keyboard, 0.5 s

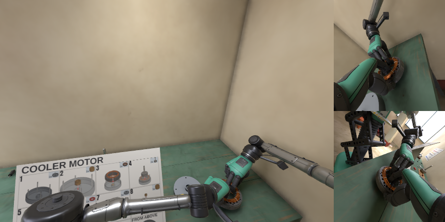R 302 509 367, -15 98 -8, -87 -17 -46, 20, tips 15 30 124, 23 66 125, 6 65 126, -10 41 57, -22 41 51. L 221 509 312, 24 95 20, -71 31 -63, 21, tips 16 -29 124, 24 -66 125, 7 -64 125, -10 -41 57, -22 -41 52. Base. Camera 1366, 0 37 93, 100 -1 0

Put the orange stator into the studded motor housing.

R> d1 r62 s1 x15 thumb -1 0 0 middle 1 0 -1 ring 0 2 -1 L> a1 r62 x15 ring -1 -1 -1
